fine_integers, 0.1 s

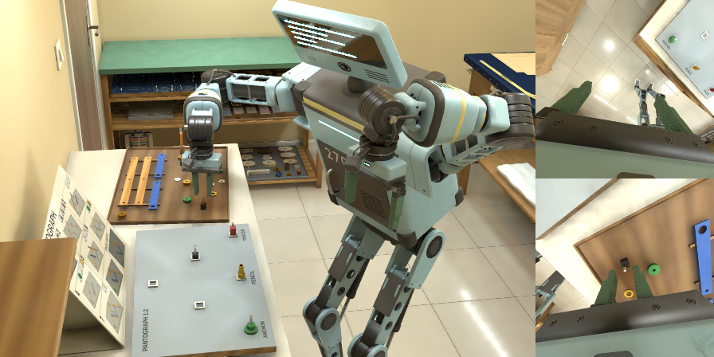R 388 -327 67, 0 0 -100, 71 -70 0, 28. L 452 418 389, 0 0 -100, 0 -100 0, 110. Base. Camera 1302 1205 1067, -53 -70 -47, -80 60 1
38822,-32684,6699,-28983,-12108,-66,2792,45217,41814,38880,31415,21,22,11000,0,0,0

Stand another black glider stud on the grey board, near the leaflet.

38871,-32703,6196,-28960,-12175,-68,2792,45228,41811,38877,31416,20,22,11000,-2,-16,0
